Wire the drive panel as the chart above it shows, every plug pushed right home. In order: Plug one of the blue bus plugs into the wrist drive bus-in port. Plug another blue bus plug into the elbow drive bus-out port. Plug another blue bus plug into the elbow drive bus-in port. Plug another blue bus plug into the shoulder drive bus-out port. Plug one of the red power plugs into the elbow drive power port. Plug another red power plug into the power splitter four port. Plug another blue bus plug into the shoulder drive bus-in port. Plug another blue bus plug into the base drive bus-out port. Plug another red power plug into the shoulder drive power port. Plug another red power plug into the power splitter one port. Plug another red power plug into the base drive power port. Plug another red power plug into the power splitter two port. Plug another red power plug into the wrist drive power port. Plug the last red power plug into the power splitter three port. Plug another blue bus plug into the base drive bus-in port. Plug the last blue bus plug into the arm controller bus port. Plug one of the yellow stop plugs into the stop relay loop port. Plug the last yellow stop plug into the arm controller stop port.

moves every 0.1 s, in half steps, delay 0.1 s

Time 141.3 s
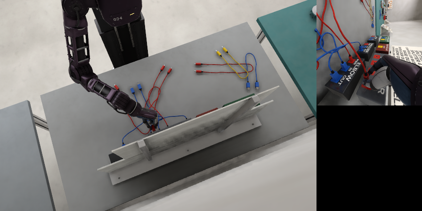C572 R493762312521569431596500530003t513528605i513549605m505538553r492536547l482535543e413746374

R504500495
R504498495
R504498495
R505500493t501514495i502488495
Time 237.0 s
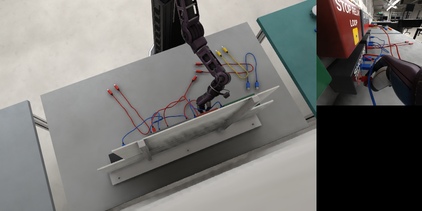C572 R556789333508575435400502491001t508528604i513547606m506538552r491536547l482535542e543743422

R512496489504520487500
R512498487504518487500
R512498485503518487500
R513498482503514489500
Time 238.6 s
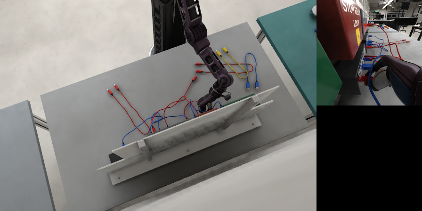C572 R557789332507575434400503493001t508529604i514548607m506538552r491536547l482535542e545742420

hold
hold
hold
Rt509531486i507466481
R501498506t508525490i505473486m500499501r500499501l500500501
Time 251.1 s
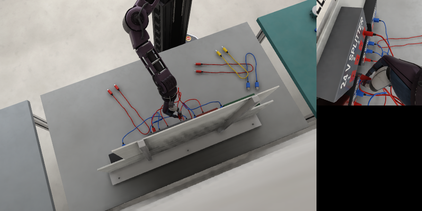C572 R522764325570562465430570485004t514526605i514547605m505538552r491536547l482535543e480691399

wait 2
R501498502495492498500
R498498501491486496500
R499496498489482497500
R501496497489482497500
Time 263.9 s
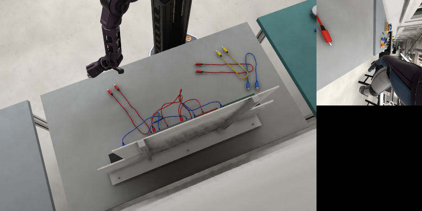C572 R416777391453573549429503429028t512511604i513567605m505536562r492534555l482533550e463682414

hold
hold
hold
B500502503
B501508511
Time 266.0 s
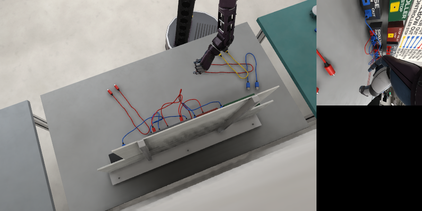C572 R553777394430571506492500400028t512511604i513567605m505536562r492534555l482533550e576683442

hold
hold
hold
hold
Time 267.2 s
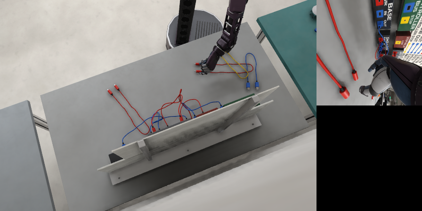C572 R557790397429570504494500400028t512511604i513567605m505536562r492534555l482533550e585695443

hold
hold
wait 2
R503496501
hold
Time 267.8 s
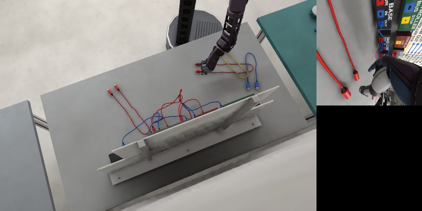C572 R557790397429571504494500400028t512511604i513567605m505536562r492534555l482533550e585695443

hold
hold
R498508501500502500500t500505500i500495500
R498518501500504500500
R498528501502506499500t500505500i500495500
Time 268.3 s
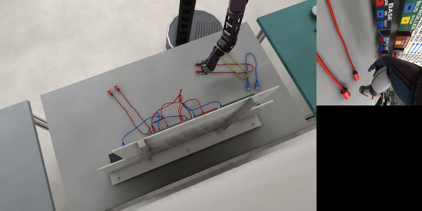C572 R557791397429571504493500400025t512513604i513565605m505536562r492534555l482533550e586697444

R498530501503506501500t500504500i500495500
R499528503t500504500i500495500
R499524503i500495500
R501516502t500504500i500495500
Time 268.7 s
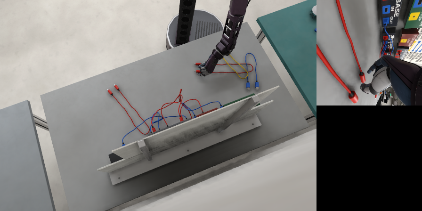C572 R556797397429570508490501400017t513518604i513559605m506536562r492534555l482533550e589704445

R501508502t500504500i500495500
Rt500504500i500495500
Rt500504500i500495500
Rt500504500i501494500
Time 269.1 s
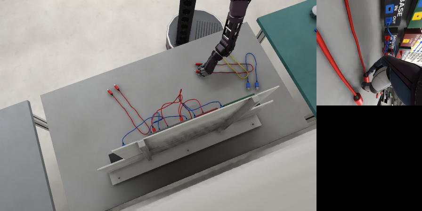C572 R556799397429570507490501400010t512522604i512555606m506536562r492534555l482533550e589705446

Rt500504500i501494500
Rt500504500i501493500
R502502504t500504500i501492499
Rt500505500i501491499
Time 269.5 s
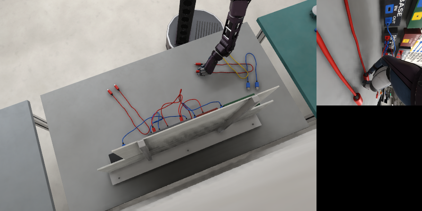C572 R556799397429570507490501400005t513526604i513551606m506536562r492534555l482533550e589705446

Rt501508498i502488496m500500499
Rt502516494i504480491m500500497r500500498l500500498
Rt503523489i505474486l501500498
Rt503523490i505475487m500500497r500500498
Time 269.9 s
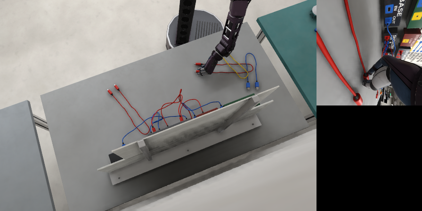C572 R556799397429570507490500400002t512528604i513548606m506536561r492534554l482533549e589706446

Rt503524490i505474488m500500497r500500498l501501498
R505486504t504525489i506472486r500500498
R508460507t504526489m500500497r500500498l500500498
R518438509500490500500t504523491i505475488r500500498l500500498
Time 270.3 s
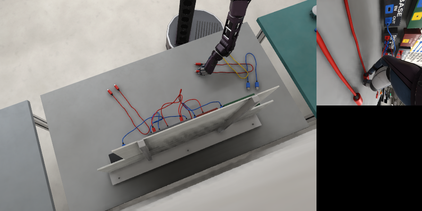C572 R557797397429570507490501400001t512528604i513548606m506537557r492534552l482534547e588702445

R537434515500472500500t503520492i504478490m500500497r500500498
R560442521500454500500t504523490i505476488r500500498l500500498
R583452527500440500500t504526489i505474487m500500498r500500498
R598464529498430501500t504527488i505472486m500501498r500501498l500501498
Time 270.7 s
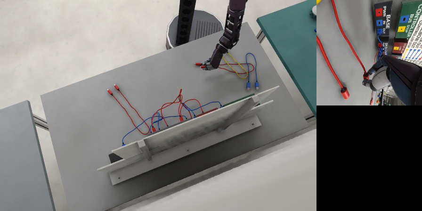C572 R565786399429570492512501401002t512528604i513548606m506537554r492534550l482534545e581687443

R601474531498424501500
R589482529500424500500r500501499
R568488524500428500500
R545496518500440500500
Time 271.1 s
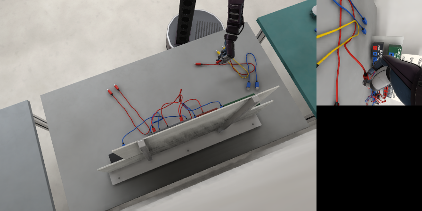C572 R584780403442570459558500419002t512528604i514548606m506538553r492535548l482535543e578683443

R522500511500454500500r500501499
R507500505500470500500
R502500504t504520493i503479491
Rt504513496i502486495
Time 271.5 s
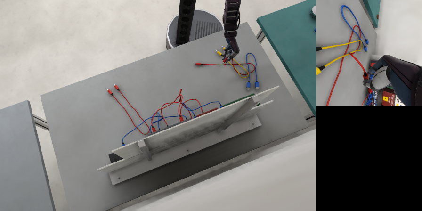C572 R588780404455570444578500437002t512528604i514548606m506538553r492536547l482535543e578682443

hold
hold
B499497500
B496490500
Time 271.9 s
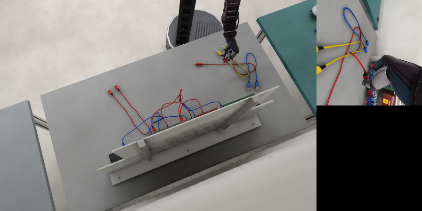C572 R588780404456570444579500438003t513527604i514548606m506538553r492536547l482535543e578682443

B493480500
B490469500
B487460499
B484454499
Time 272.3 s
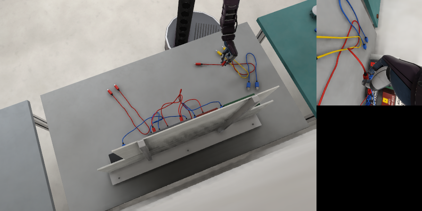C572 R584780395456570444579500438003t513527604i513548606m506538553r492536547l482535543e572682431

B483450499
B483450500
B483451500
B484456499
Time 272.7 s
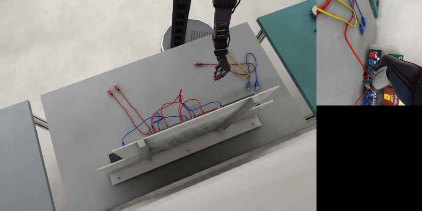C572 R572780375456570444579500438003t514527604i513548606m506538553r492536547l482535543e561682411

B487461499
B490470500
B493479500
B496490500
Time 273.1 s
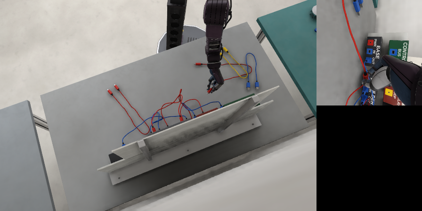C572 R564781360456570444579500438003t514527604i513548606m506538553r492536547l482535543e553682399

hold
hold
hold
hold
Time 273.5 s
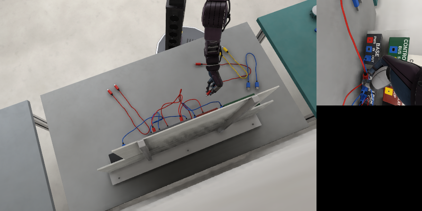C572 R564780360456570444579500438003t514527604i513548606m506538553r492536547l482535543e553682398

hold
Rt500513496
hold
hold
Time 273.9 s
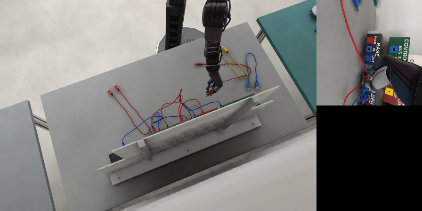C572 R564780359456570444579500438003t514527604i513548606m506538553r492536547l482535543e553682398

hold
hold
hold
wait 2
R505498504500486500500
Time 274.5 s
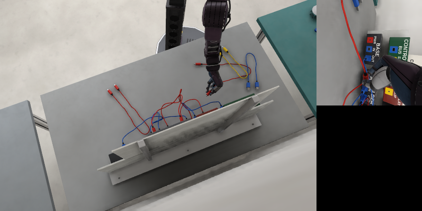C572 R564780359456570444579500438003t513527604i513548606m506538553r492536547l482535543e553682398

R510498506500468500500
R525500510500450500500
R548502514498436501500
R575506516498428501500t502516495i503483493
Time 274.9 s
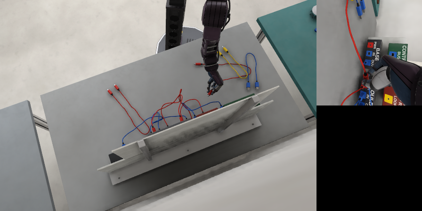C572 R567780360470570435591500459003t513527604i513548606m506538553r492536547l482535543e553682398

R593508515500424500500t502518493i503481491
R598512508500426500500t503521492i504479490
R594518499500432500500t504523491i502477489
R580524489500444500500t505525490i502475488
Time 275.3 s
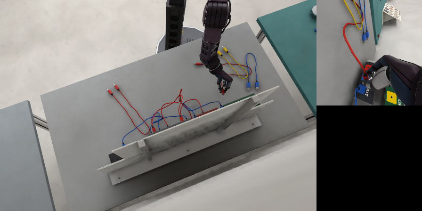C572 R586782362505569428600500508002t511528604i514548606m506538553r492536547l482535543e555685398

R565528478500454500500i505476488
R545528473499472498500t505525489
R528526472
R515516481500496500500t505521492i504479491
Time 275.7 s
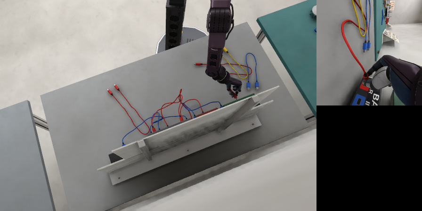C572 R598788357524569432594500534002t512528604i513548606m506538553r492536547l482535543e560694398

Rt504514496i502485495
Rt504511497i502488496
hold
Rt502512496
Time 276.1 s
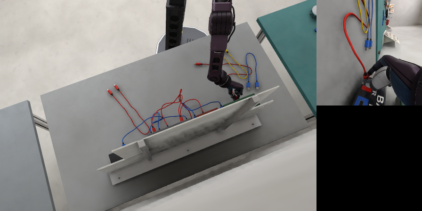C572 R599790355525569432594500535003t514527605i513548606m506538553r492536547l482535543e561696398

R502498499500498500500
R505496493502494499500
R505496488503494501500
R504498491
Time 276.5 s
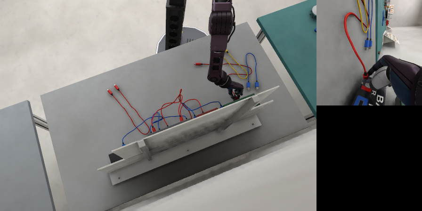C572 R599789354527570433593500537003t515527605i513548606m506538553r492536547l482535543e561696398

R504500494
R504498495
R504498495
R504498495t500513496
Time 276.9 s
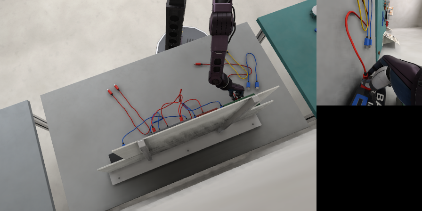C572 R600789352527570434593500538003t515527605i513548606m506538553r492536547l482535543e562697399

R504498495
R504498495
R504498494t501515495i503485494
Rt500517494i503482493
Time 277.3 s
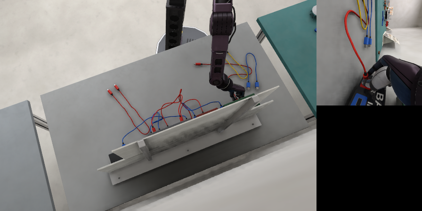C572 R601789351527570434593500538003t514527605i513548606m506538553r492536547l482535543e562698399

Rt501519493i504480492
Rt501522491i503478490
Rt501524490i503476488
Rt502524490i505475488
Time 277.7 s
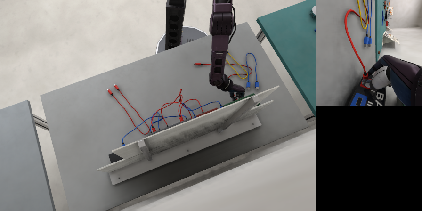C572 R601789351527570434593500538002t514528604i513548606m506538553r492536547l482535543e563698399

Rt502527488i506473486
R501498497497496499500t503529486i506471484
R501500497498490501500
R501500493496484506500
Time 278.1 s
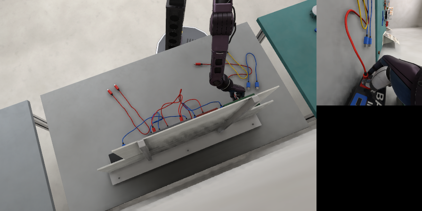C572 R601789351528570434592500539002t514528604i513548606m506538553r492536547l482535543e563698399

R503498489497482511500t502528486i506470483
R504498487493482513500
R505498484494484514500
R505498484494484514500
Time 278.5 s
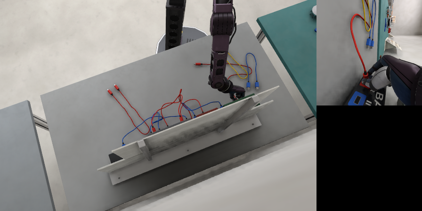C572 R600789350531570436586507550001t516529604i514548606m506538553r492536547l482535543e564699399

R506498481493486513500
R508500480494490510500
R506498481t499526488i506468482
R507498483
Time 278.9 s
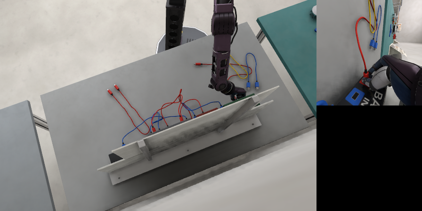C572 R601789348531571437580516557000t517531603i514550607m506538553r492536547l482535543e565699399

R506500486499502498500t497523489
R505500493502510490500t499524489
R503500501505518484500
R502500508506520481500
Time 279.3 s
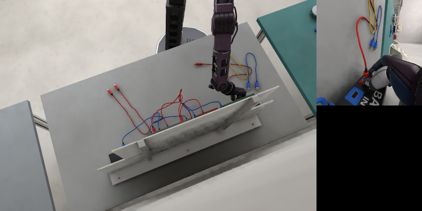C572 R601789348531571437583512555000t517531603i513550607m506538553r492536547l482535543e564700399

R500500509504518487500
R502500508503510492500t501526487
hold
Rt502520492i504476489
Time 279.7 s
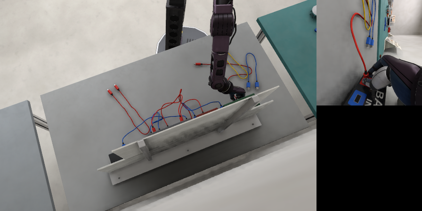C572 R601790349531570436588504547001t514530604i513549606m506538553r492536547l482535543e563699399

Rt503522491i505474488
Rt503525488i505471485
Rt501514495i502485494
R500498504t500501500i500501500
Rt500498500i500502500
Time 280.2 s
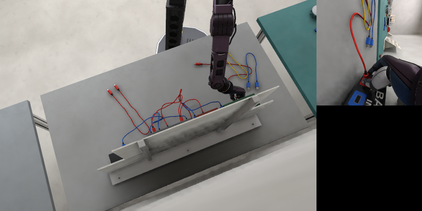C572 R601790349531570436588503547002t514529604i513549606m506538553r492536547l482535543e563699399

Rt500496500i500504500
Rt500490500i500511499m500500502r500500501l500500501
R502498504t499480499i499519498m500498504r500499504l501498502
Rt499485500i500515499m500499506r500499503l500498504
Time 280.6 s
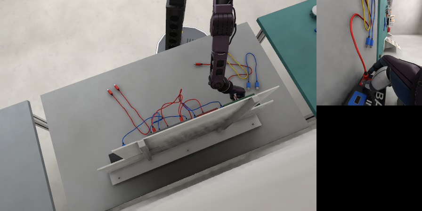C572 R601789350531570436588503547012t514522604i513556606m506538554r492536548l482535543e563699399

Rt499492500i500508499m500500505r500498505l500499503
Ri500501500m500500505r500500503l500500502
Rm500500504r499500503l500501503
R497492511r500500502
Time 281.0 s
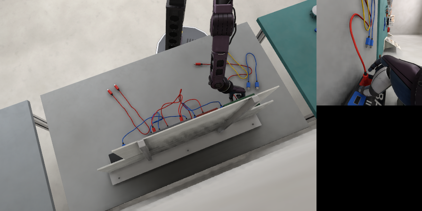C572 R601789350531570436588503547029t513510604i513568605m506537559r492534552l482533547e563699399

R491482522r500500502l500500502
R484468539
R479456556r500500501
R475446569r500499501l500500501
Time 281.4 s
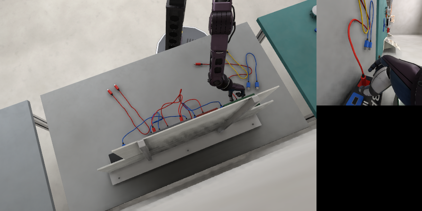C572 R599786353531570436588504547028t513511604i513568605m506536562r492534555l482533549e560693398

R473438579
R469432585e443420511
R467428589500500500500e444422517
R466428591l501499500
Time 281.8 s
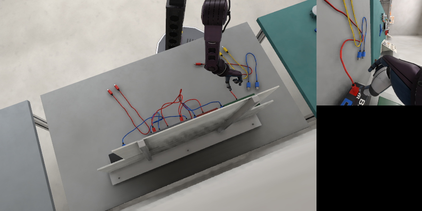C572 R594775368531570436588504546028t513511604i513567605m506536562r492534556l482533550e551677399

R467428593
R468430588
R470434583
R474444572
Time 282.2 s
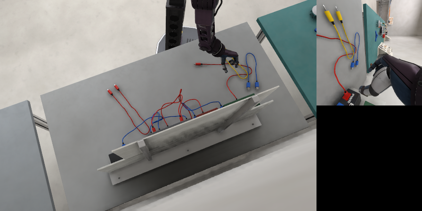C572 R587761385530570435589504546028t513511604i513567605m506536562r492533556l482533550e541662404

R480454557
R488470538
R497486520
R501496506
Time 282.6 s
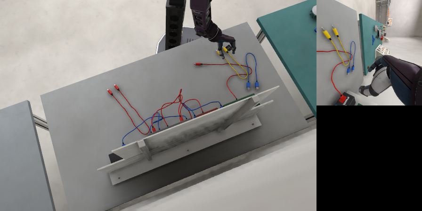C572 R583751397531570436589504546028t513511604i513567605m506536562r492533556l482532550e537653409

hold
hold
hold
R502492504e496494500
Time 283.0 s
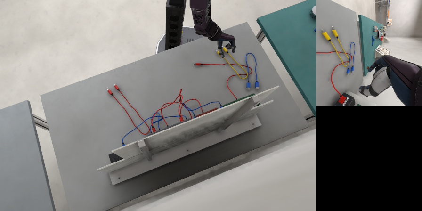C572 R583751398531570436588504546028t513511604i513567605m506536562r492533556l482532550e537652409

R504478503e496480500
R503460501e498462501
R501448502e499450503
R502440504e498442505
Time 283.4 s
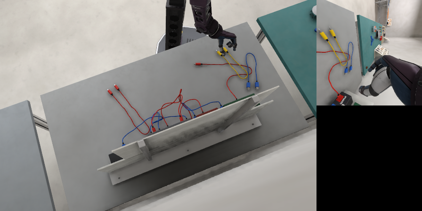C572 R583744397531570436589504546028t513511604i513567605m506536562r492533556l482532550e536645410

R502444504e499446503
R504448503e500450500
R503452501e502454499
R503454501e502456499
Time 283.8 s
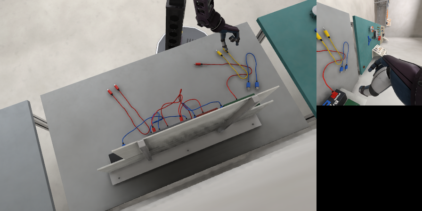C572 R583733398531570436588504546028t513511604i513567605m506536562r492533556l482532550e536635410

R503458501e501460497
R502462504e502464495
R502474504e503476492
Re504490494
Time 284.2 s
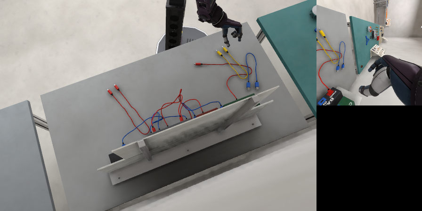C572 R583726398531570436589503546028t513511604i513567605m506536562r492533556l482532550e536628410

hold
hold
hold
hold
hold
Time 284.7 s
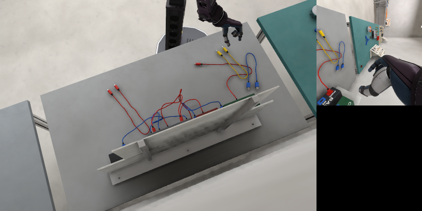C572 R583726398531570436588504546028t513511604i513567605m506536562r492533556l482532550e537627409

R502500499
R502502495496504502500
R501504488496506505500
R498508483492508506500
R495510478491510509500
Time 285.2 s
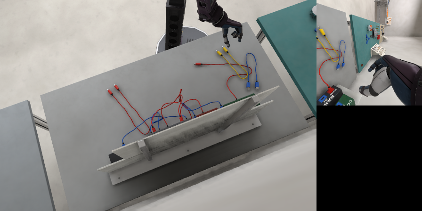C572 R582726396529570434589505545028t513511604i513567605m506536562r492533556l482532550e537628409

R491514473490514512500
R489518470488516515500
R485520467487518518500e507514492
R481522467487518522500e505518493
